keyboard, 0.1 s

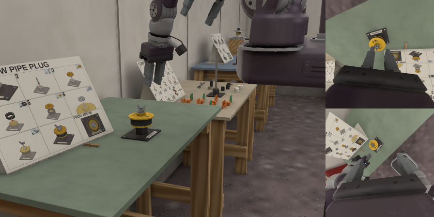R 112 -2 1186, -41 90 13, 82 30 49, 94. L -34 193 1103, -16 96 22, -77 2 -64, 30. Base. Camera 395, 0 25 97, 100 1 0

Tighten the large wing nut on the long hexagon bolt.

-
